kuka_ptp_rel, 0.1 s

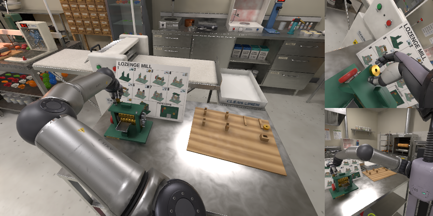R joints 115 9 -74 82 67 -40 -8, 409 -605 160, 0 1 -100, 20 -98 -1, 39, tips 12 13 105, 20 65 105, 5 65 105, -9 34 55. Torso joints 715. Base. Head -78 40. Camera 70 -85 597, 16 -75 -64, -98 -21 0

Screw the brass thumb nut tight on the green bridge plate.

PTP_REL {A1 3.75, A2 2.44, A3 2.21, A4 0.05, A5 0.30, A6 0.54, A7 -9.18}
GRIP(39.0)
